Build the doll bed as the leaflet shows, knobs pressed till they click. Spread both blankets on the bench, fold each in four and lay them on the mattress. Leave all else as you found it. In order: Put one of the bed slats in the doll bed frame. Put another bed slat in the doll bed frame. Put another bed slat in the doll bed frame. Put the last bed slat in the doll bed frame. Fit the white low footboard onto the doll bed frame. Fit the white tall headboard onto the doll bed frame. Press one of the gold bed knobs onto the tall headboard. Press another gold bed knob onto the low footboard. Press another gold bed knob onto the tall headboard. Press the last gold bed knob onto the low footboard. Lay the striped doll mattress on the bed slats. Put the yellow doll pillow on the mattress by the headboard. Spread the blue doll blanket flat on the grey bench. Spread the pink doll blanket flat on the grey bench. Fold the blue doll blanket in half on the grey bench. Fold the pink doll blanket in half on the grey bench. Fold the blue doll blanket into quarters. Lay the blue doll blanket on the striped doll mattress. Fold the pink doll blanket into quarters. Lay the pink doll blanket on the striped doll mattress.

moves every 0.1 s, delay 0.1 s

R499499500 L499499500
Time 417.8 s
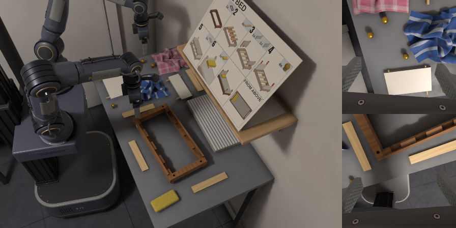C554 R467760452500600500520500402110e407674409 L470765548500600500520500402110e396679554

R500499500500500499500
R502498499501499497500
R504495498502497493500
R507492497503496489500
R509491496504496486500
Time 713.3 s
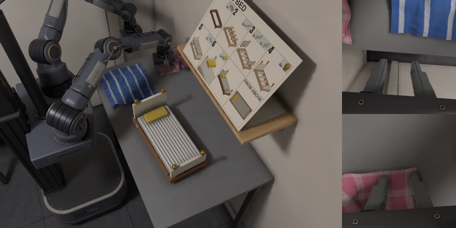C554 R494815551500600500404500473031e436731504 L452794573500600500409500459035e380714595

hold
hold
R499502498500500500495
hold
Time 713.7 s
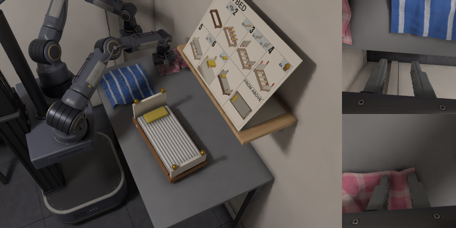C554 R494815551500600500404500473022e436731504 L452794573500600500409500459035e380714595

hold
hold
R499502498500500500496
hold
hold
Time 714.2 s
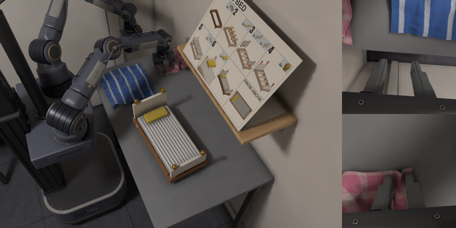C554 R494815551501600500404500473018e436731504 L452794573500600500409500459035e380714595

hold
R500502498500500501495
hold
hold
hold
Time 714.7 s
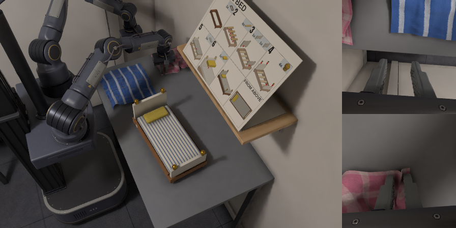C554 R494815551500600500404500473013e437731504 L452794573500600500409500459035e380714595

R499502499500501500496
hold
R499502498500500500500
hold
R499502498500500500495
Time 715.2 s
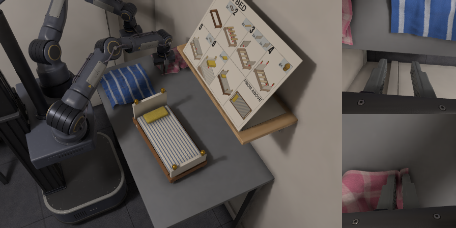C554 R494815551500600500404500473008e436731504 L452794573500600500409500459035e380714595

hold
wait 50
R499501498 L501499499
R500499498 L503500500
R500496497 L506500502
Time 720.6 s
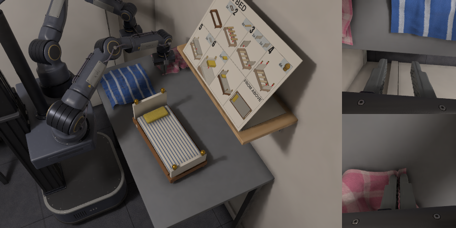C554 R494815551500600500404500473002e436731504 L452794573500600500409500459035e380714595

R501492496 L508501503
R501489493500499500500 L510501503
R503490489500498500500 L511502503
R505491484500497500500 L514502504
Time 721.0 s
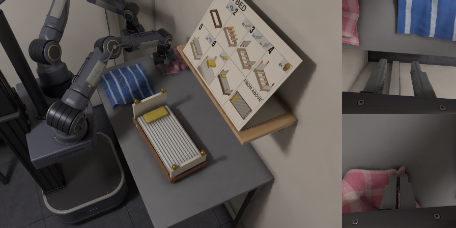C554 R494812550500600500404500473002e436728503 L456795575500600500409500459035e383716595

R507492480500496500500e500490496 L517503504
R508493477500495500500 L522506505
R509494477500495500500 L527508506
R509494476500495500500 L531509506e528520496
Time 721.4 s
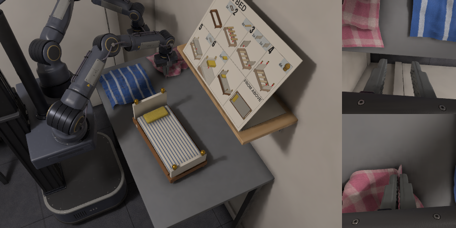C554 R497810543500600500405500468002e436724502 L462797577500600500409500459035e388719594

R509495476500496500500 L533509506e529521494
R508495477500496500500 L532509505e529520492
R507495478500496500500 L530509505
R506495483500496500500 L523507504
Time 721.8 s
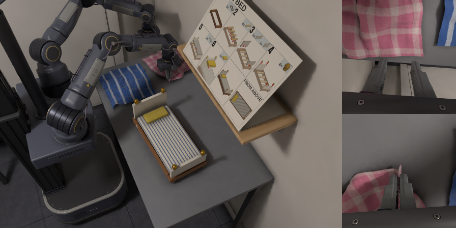C554 R501808533500600500408500461002e438718498 L477801580500600500409500459035e402729591

R504497489 L514504502
R501498494 L507501500
L502499499
hold
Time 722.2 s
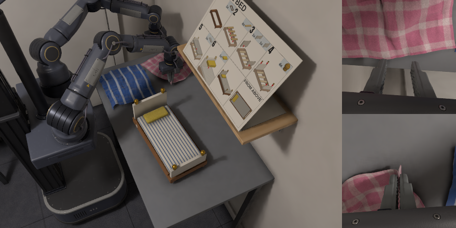C554 R503807529500600500409500459002e439716497 L483803582500600500409500459035e406731589

hold
L497500497500499500500
L495502494500498500500
L490504489500496500500
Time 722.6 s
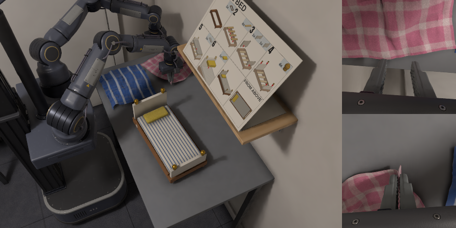C554 R503807529500600500409500459002e439717497 L482803581500600500409500458035e406731590

L486506484500495500500
L484507481501494500500
L484509481500494500500e493499504
L483509481500494500500e493500504
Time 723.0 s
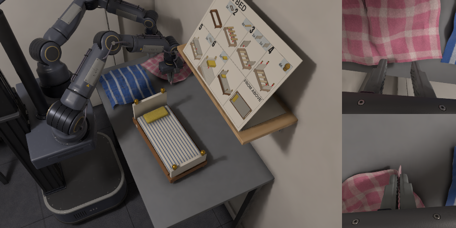C554 R503807529500600500409500459002e439717497 L476807574500600500413500451035e402728591

L483509482500494500500
L486508483500495500500
L489510487500496500500
L493511491
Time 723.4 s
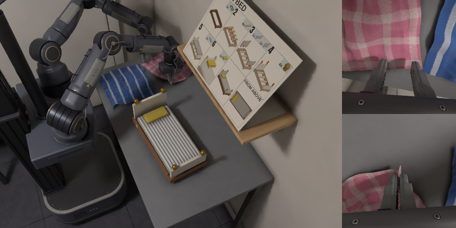C554 R503807529500600500409500459002e439717497 L471811568500600500417501444035e400728592

L496510495500499500500
L499508498
L499507499
L499504499
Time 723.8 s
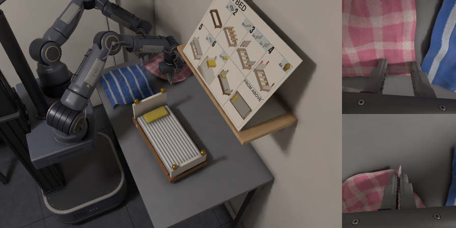C554 R503807529500600500409500459002e439717497 L470815567500600500417500444035e401729592

L499502499500500500497
hold
hold
hold
L500502499
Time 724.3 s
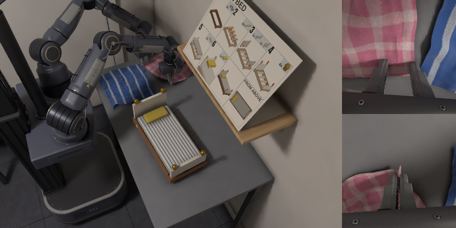C554 R503807529500600500409500459002e439717497 L470815567500600500417500444032e401729592

hold
hold
L500502499500500499494
hold
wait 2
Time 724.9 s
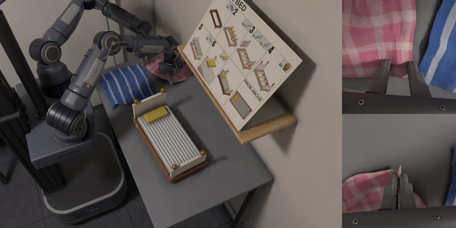C554 R503807529500600500409500459002e439717497 L470815567501600500417500443026e401729592

L500502499500500500496
hold
hold
L499502500
L499502500500500499495
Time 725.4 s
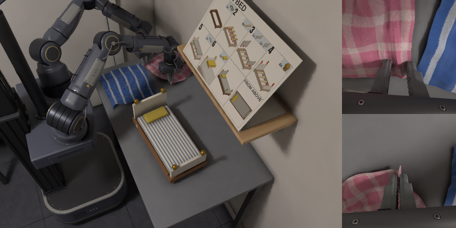C554 R503807529500600500409500459002e439717497 L470815567500600500418500443023e401729592

hold
hold
L500502499501500500500
L500502499501500500495
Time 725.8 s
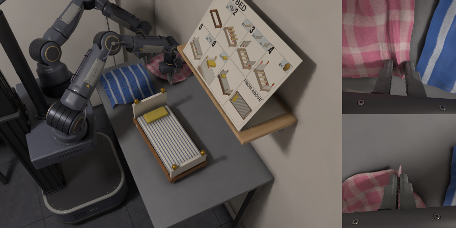C554 R503807529500600500409500459002e439717497 L470815567501600500418501443018e401729592

hold
hold
hold
L499502500500500500496
hold
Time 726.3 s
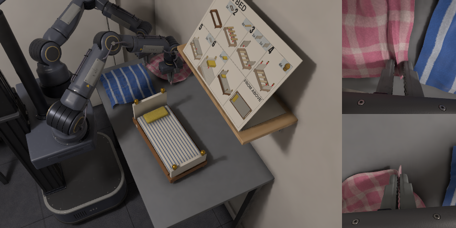C554 R503807529500600500409500459002e439717497 L470815567500600501418501443009e401729592

hold
hold
L499502500500500500495
hold
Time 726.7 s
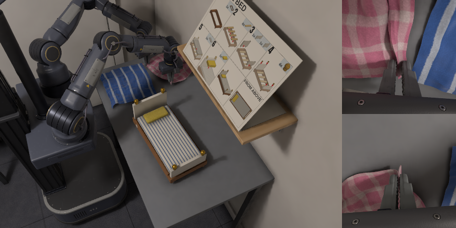C554 R503807529500600500409500459002e439717497 L470815567500600500418500443002e401729592

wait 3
L500502499500500500490
hold
hold
R500499499
R500498498 L500499500500501499500
R499496497 L501495501500502499500
R499493495 L503487501500504500500
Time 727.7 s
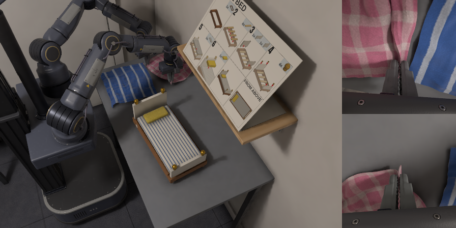C554 R503807529500600500409500459002e439717497 L470815567501600500417501444002e401729592

R498490494 L505479501500505500500e500496499
R499487493500499499500 L506474502501505499500e499494499
R500484494501499498500 L507473504501504498500
R502479495502500496500 L509471504502504497500
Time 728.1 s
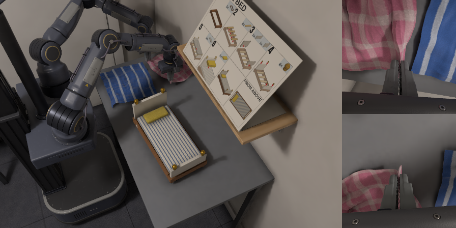C554 R503801527501600500409501458002e437712495 L473805568502600501413502450002e400726592

R502476497502500495500 L510470504503504496500
R504471498503500494500 L511469504503503494500
R505470499503500493500 L511469504503502494500
R505469499503500493500e487486495 L511469505503502493500e495490497
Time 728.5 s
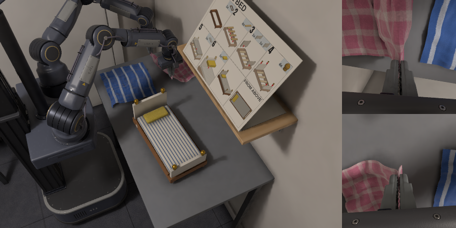C554 R505790526509599504409510459002e432705492 L477793571509600504412510454002e398719590

R505470499503500493500e487488496 L511469504503503493500e496491497
R506469499503500493500 L511469505504503493500e496490497
R506470500503500492500 L512468505504502494500
R509471501504500491500 L513470506504502493500
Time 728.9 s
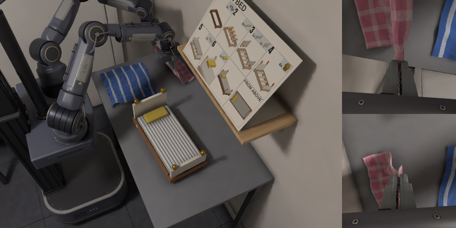C554 R507780526518598508411520459002e428700491 L481782573517598508412519458002e396716589

R512473503504500491500 L514471506504502492500
R517475505504500490500 L518473507504502491500
R520478508505500489500 L521476508504501490500
R523478509505500488500 L524477510505500489500
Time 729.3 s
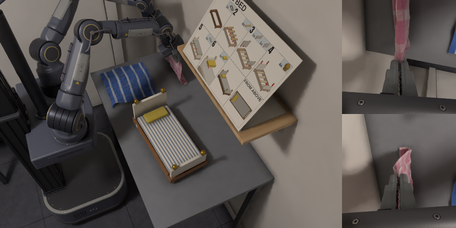C554 R514768529533593514415536461002e425696488 L489770576530595513414533461002e395711587

R523478509505500489500 L525477510506500488500e503500498
R523480509505500489500 L525478510506500488500
R523483509505500489500 L525481510505500488500
R521488509505500490500 L524484510505500489500
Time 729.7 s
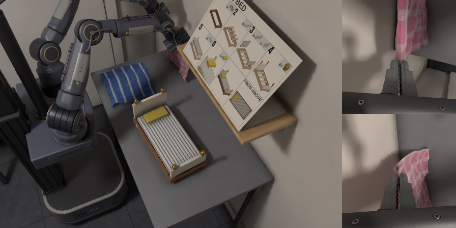C554 R522761533545587520421549464002e425696488 L498762581543588519420547464002e396711586

R521493508504500491500 L523489509504500490500
R521498508503500493500 L523495509504500491500
R521501508503500493500 L522499509504500492500
R520502508503500493500 L521501508503500493500
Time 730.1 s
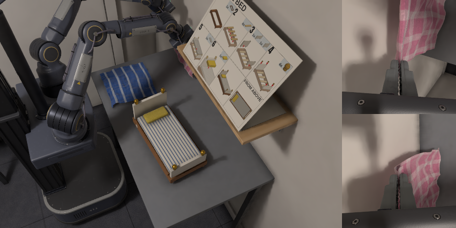C554 R531759537555580524427560466002e428699489 L508759585554580524427559467002e399711585

R519501507504500493500 L521502508503500493500e511512500
R518501507503500494500 L521501509503500493500e511513500
R518501507503500494500 L519501508503500493500e511511499
R514501505502500495500 L515500506503500494500e508508499
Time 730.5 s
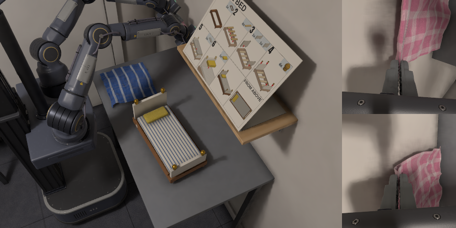C554 R540760541562573528434568470002e433704491 L518760590562573528433568470002e404716584

R509500503502500497500 L509500503
R503499501501500498500
hold
hold
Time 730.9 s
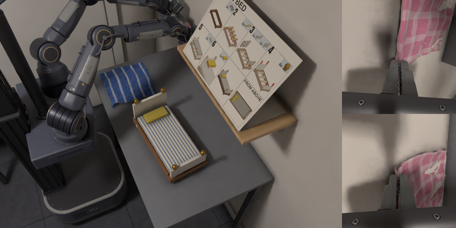C554 R543760542565571529436571471002e434706492 L521760591564571529435570471002e405717584

hold
L500499499
hold
hold
